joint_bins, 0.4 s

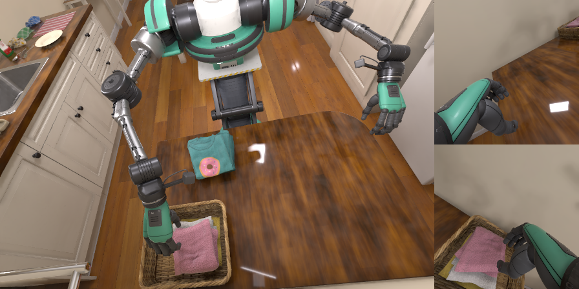R joints 88 31 -81 59 60 -57 35, 720 -218 951, 3 0 -100, 100 -4 3, 39, tips 15 20 124, 21 74 126, 4 74 125, -12 75 122, -28 77 109. L joints -27 52 36 112 78 -53 -6, 428 436 900, 15 -25 -96, -99 3 -17, 57, tips 15 -11 124, 21 -82 125, 4 -83 126, -13 -83 121, -28 -85 109. Torso joints 262. Base. Camera 853 16 1556, -56 -13 -82, 7 98 -20

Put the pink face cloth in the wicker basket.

128 132 129 133 131 124 127 105 128 128 128 128 128 128 128 128 128 128 128 128 128 128 128 128 128 128 128 128 128 128 152 128 128 128 128 128 128 128 128 128 128 128 128 128 128 128 128 128 128 128
